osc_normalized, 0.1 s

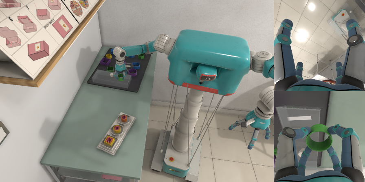R 18 -574 972, 0 1 -100, 79 -61 0, 50, tips 0 -32 122, 31 0 123, 0 31 123, -32 0 123. L 473 212 1224, 0 0 -100, 0 -100 0, 126, tips 0 73 123, 73 0 123, 0 -73 123, -73 0 123. Base. Camera 1078 -105 1929, -69 -22 -69, -31 95 1

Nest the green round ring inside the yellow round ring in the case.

[0.145, 0.013, -0.002, 0.000, 0.000, 0.000, 0.45, 0.000, 0.000, 0.000, 0.000, 0.000, 0.000, 0.000, 0.000, 0.000, 0.000, 0.000, 0.000, 0.000, 0.000, 0.000, 0.000, 0.000, 0.000, -1.00, 0.000, 0.000, 0.000, 0.000, 0.000, 0.000, 0.000, 0.000, 0.000, 0.000, 0.000, 0.000, 0.000, 0.000, 0.000]
